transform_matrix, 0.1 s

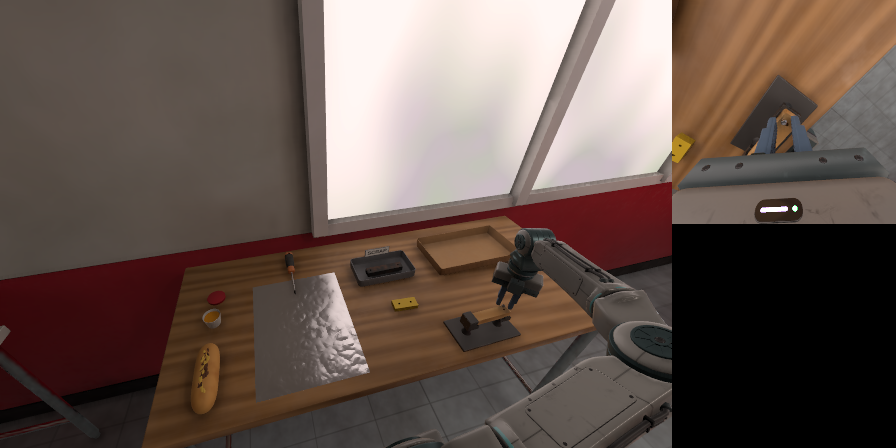R 396 -515 95, -2 1 -100, -75 -66 1, 20. Base. Camera 8 124 768, 78 -24 -57, -29 -96 0
matrix: 0.656 -0.754 -0.023 0.396 -0.754 -0.657 0.014 -0.515 -0.026 0.008 -1.000 0.095; gripper: 0.020
base: 0.000 0.000 0.000

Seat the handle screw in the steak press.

matrix: 0.655 -0.756 -0.022 0.396 -0.756 -0.655 0.013 -0.515 -0.025 0.008 -1.000 0.091
